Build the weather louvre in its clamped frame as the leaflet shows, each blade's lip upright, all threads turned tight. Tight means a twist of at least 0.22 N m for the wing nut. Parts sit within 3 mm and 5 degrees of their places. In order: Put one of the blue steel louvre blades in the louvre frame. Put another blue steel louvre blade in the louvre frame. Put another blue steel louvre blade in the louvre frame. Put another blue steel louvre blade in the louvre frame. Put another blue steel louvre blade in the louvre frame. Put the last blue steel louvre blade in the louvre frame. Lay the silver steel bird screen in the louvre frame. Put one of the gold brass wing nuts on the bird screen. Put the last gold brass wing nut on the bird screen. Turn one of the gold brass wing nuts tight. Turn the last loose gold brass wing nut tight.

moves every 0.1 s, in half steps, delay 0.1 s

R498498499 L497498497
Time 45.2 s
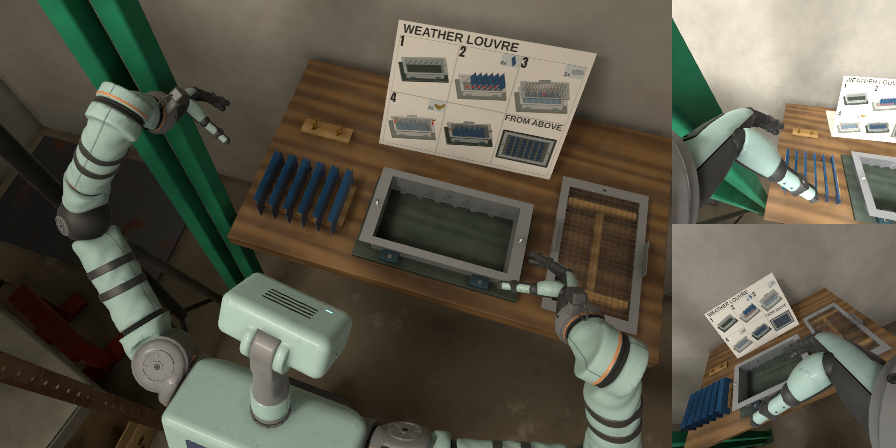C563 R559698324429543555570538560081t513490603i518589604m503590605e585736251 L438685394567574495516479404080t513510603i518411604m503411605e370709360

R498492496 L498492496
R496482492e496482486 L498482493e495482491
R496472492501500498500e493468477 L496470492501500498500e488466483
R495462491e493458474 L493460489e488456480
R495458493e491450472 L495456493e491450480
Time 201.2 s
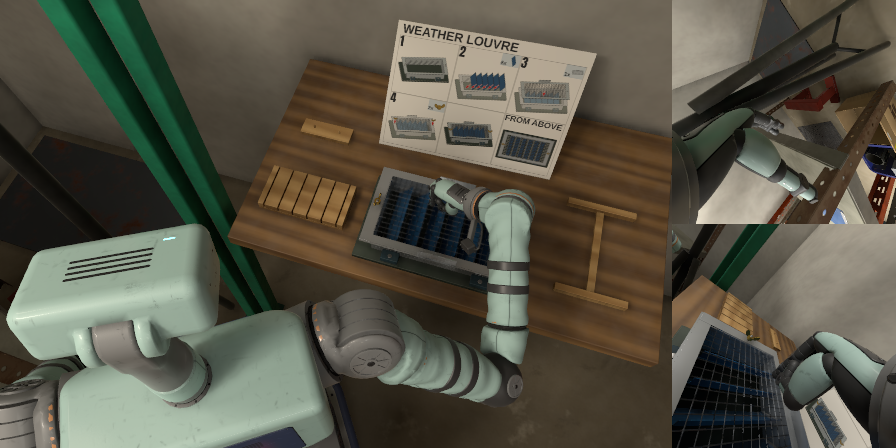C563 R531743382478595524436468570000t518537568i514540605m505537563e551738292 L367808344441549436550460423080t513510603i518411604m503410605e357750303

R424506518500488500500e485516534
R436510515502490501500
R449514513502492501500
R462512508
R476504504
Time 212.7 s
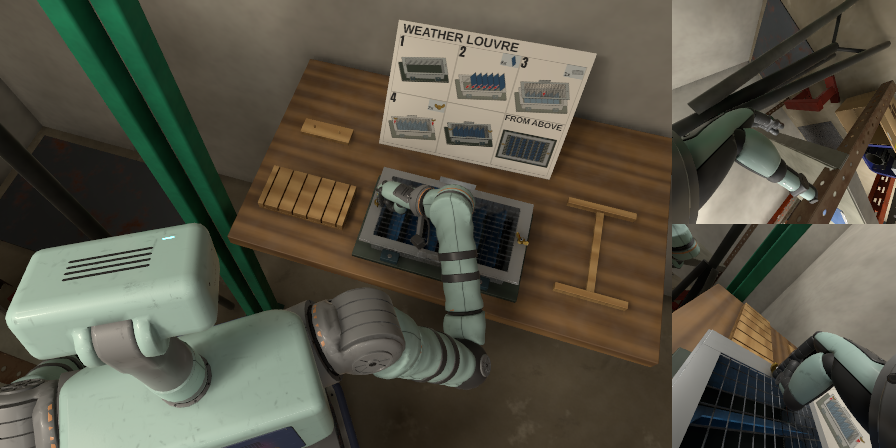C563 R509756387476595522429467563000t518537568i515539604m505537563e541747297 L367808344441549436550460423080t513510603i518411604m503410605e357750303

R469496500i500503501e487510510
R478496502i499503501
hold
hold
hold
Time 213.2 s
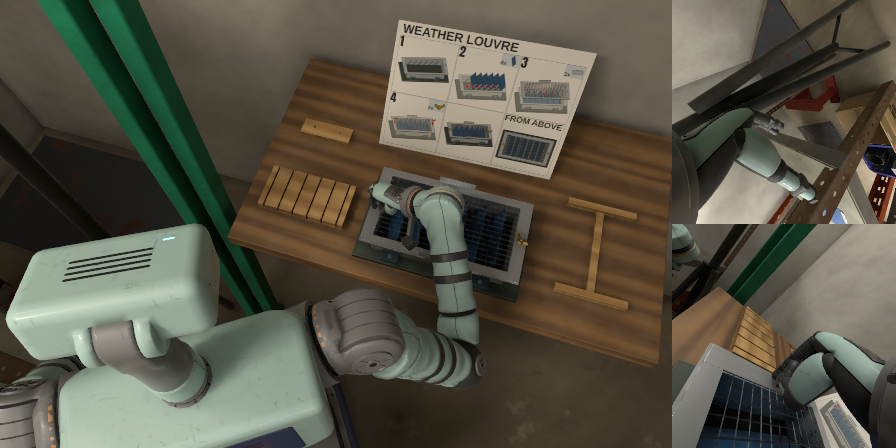C563 R506756387476595522429467563000t518537568i515538603m505537563e540749298 L367808344441549436550460423080t513510603i518411604m503410605e357750303

R491496505
R484496510i499505502
R486496511i499505502
R489496514
R493496515
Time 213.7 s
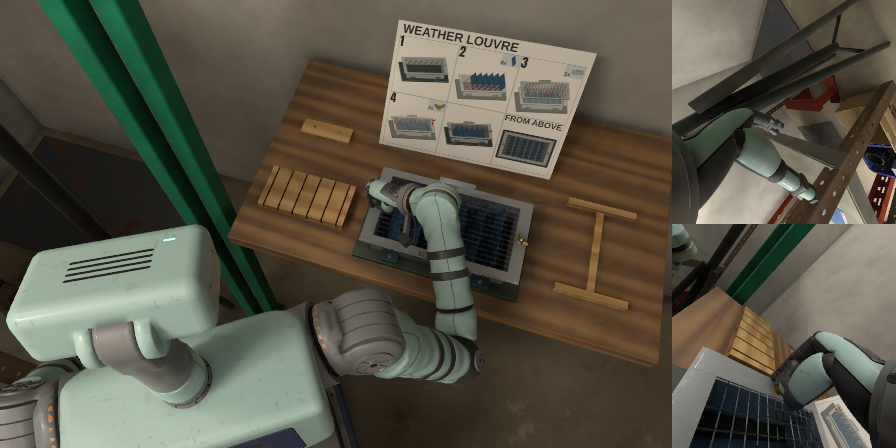C563 R504756390476595522429467563000t518537568i516532601m505537563e539749301 L367808344441549436550460423080t513510603i518411604m503410605e357750303

R496496515i498511504
R499496514i498513504
R503496515i498515505
R507496516i497516506
R512496517
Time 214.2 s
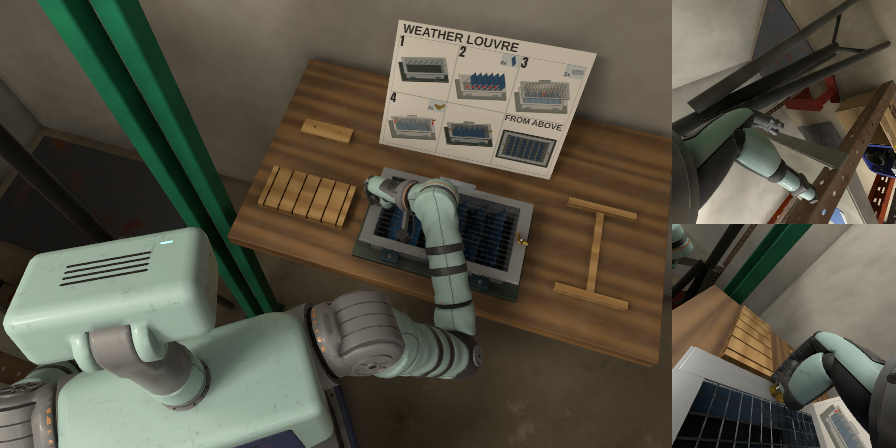C563 R504756391476594522429467562000t518537568i516532600m505537563e539749303 L367808343441549436550460423080t513510603i518411604m503410605e357750303

R516496515i497515506
R520498516
R519498515i497513505
hold
Ri497512504
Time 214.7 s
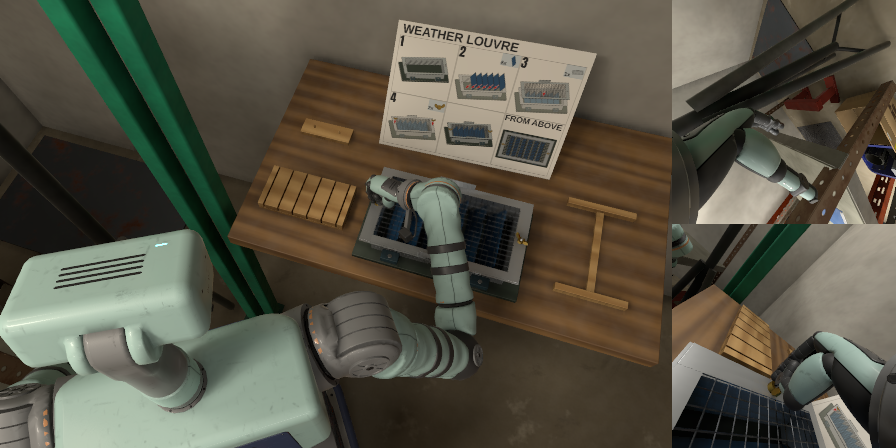C563 R505756391475595522429467562000t518537568i516535601m505537563e540748303 L366808343441549436550460423080t513510603i518411604m503410605e357750303

Ri497511504
R514498514
R510496500
R506494487i498506503e499502482
R503486487i498506502e502500488
R499476492i500498500e509494502
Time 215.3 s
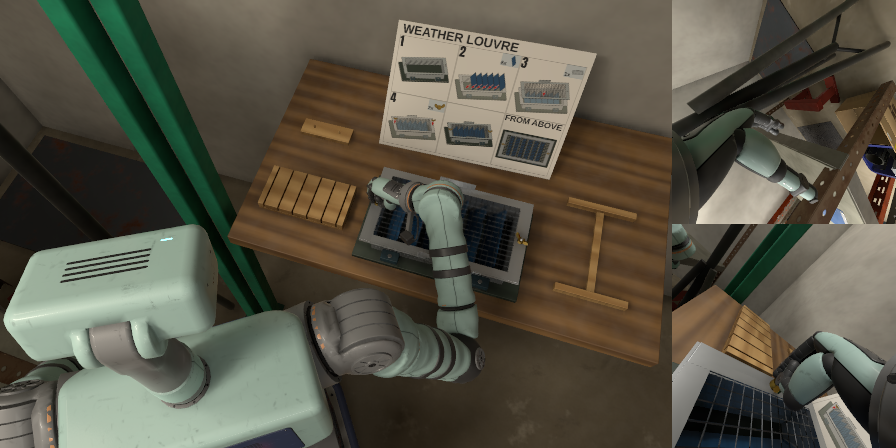C563 R506755390476595522429467563000t518537568i514542604m505537563e540748301 L367808344441549436550460423080t513510603i518411604m503410605e357750303

R497464495i500496499e515488510
R495460493i500498500
R496472489i500499500
R497486487
hold
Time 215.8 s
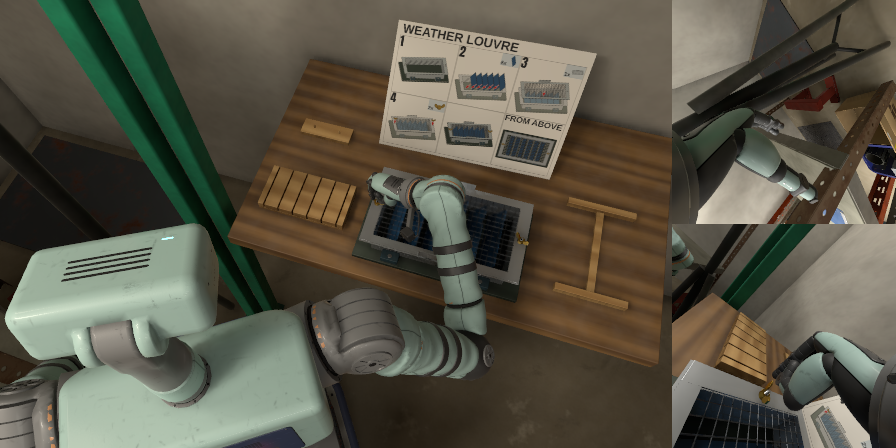C563 R505748388476595522429467563000t518537568i514540605m505537563e544746301 L367808344441549436550460423080t513510603i518411604m503410605e357750303

R498496496
hold
hold
R510488490502504501500i500501500
R524480480503510503500
R541470469505520504500
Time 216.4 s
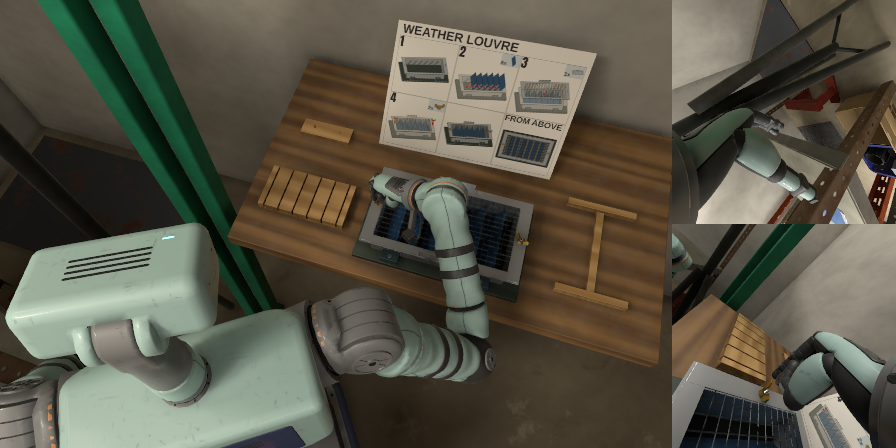C563 R508746386476594524432466565000t518537568i515540604m505537563e545745298 L367808344441549436550460423080t513510603i518411604m503410605e357750303

R555460460507528503500i500499500e498496439
R562454455509530505500e494496434
R565452452508532506500i500499500e493494433
R567452452509532505500
R566452453511532506500i500501500
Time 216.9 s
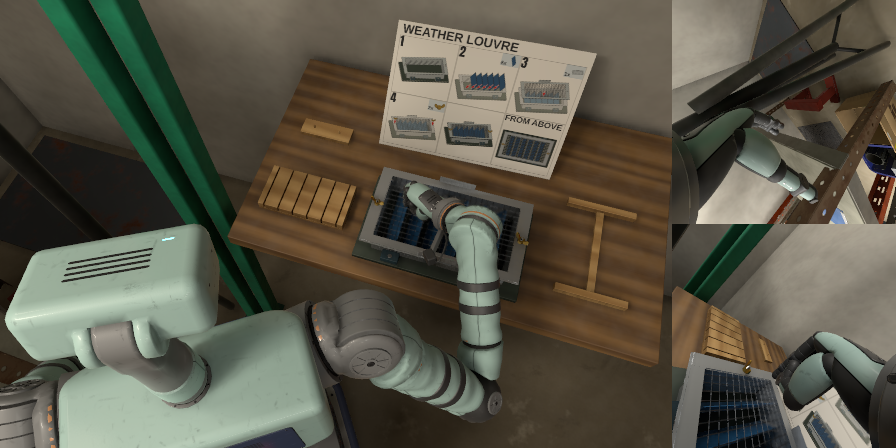C563 R528733373481590539457456579000t518537568i515540604m505537563e544743280 L367808344441549436550460423080t513510603i518411604m503410605e357750303

R565454455509532508500
R560456458508530506500
R544466468506522502500e491496470
R528478479504514501500i500501501
R513488490
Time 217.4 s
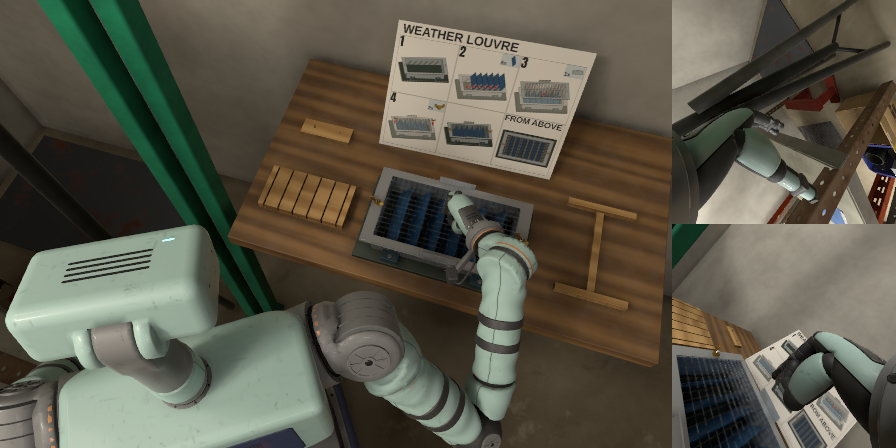C563 R540724365486587548476450583000t518537568i515538604m505537563e541741269 L367808344441549436550460423080t513510603i518411604m503410605e357750303

hold
Ri499501500
hold
Ri500501501
Rt500500506i499508502m500500503
Rt498493524i499523504m499501517
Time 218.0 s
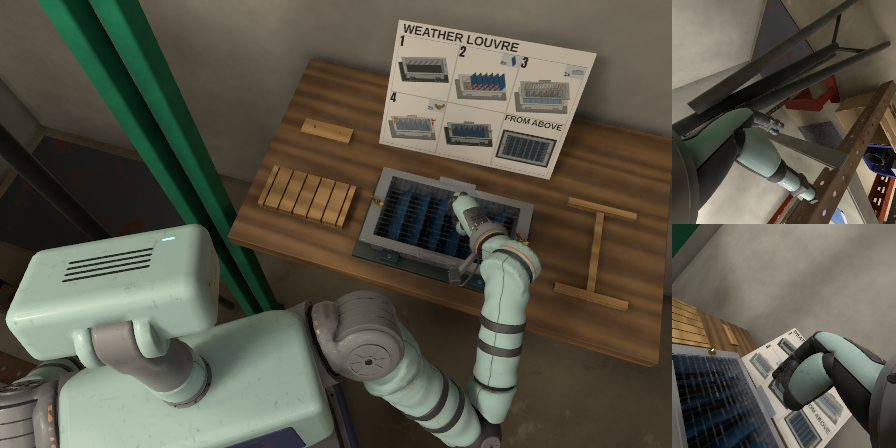C563 R541724365487587548476450583000t518537568i514541605m505537563e541741269 L367808344441549436550460423080t513510603i518411604m503410605e357750303

Rt496473535i501534502m498519535
Rt496457529i502541499m499546538
Rt497461514i502526497m499545525
Rt499475501i503519496m500532508
Rt499489498m500517500
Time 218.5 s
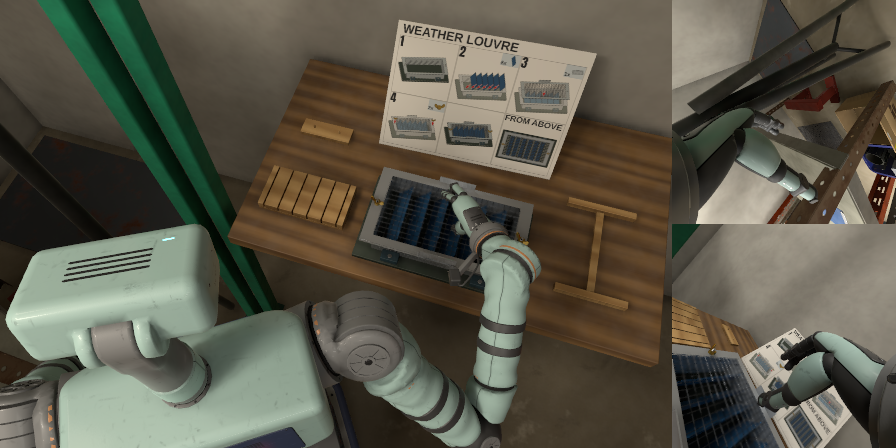C563 R541724365487587548476450583070t513497605i516581607m503578606e541741269 L367808344441549436550460423080t513510603i518411604m503410605e357750303

hold
hold
hold
hold
hold
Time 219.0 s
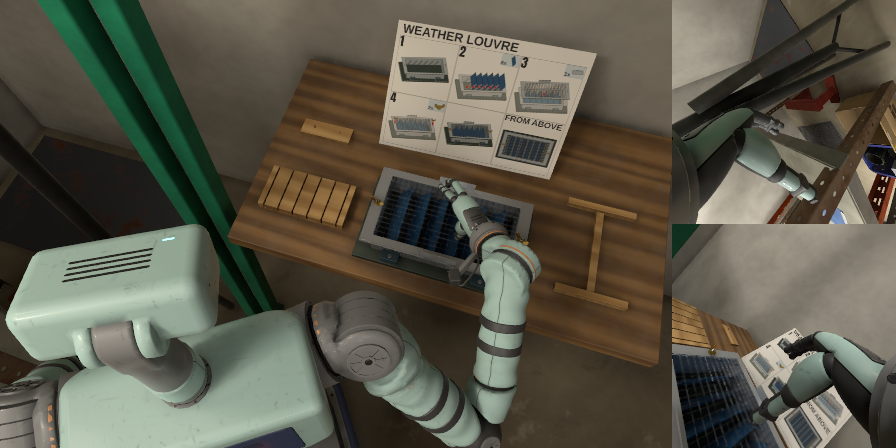C563 R541724365487587548476450583081t513490603i518589604m503589605e541741269 L367808344441549436550460423080t513510603i518411604m503410605e357750303

hold
hold
hold
hold
hold
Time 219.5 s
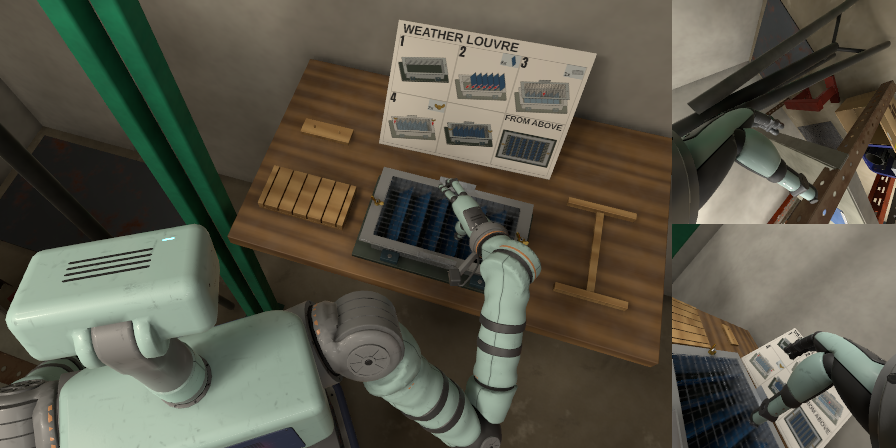C563 R541724365487587548476450583081t513490603i518589604m503589605e541741269 L367808344441549436550460423080t513510603i518411604m503410605e357750303

done
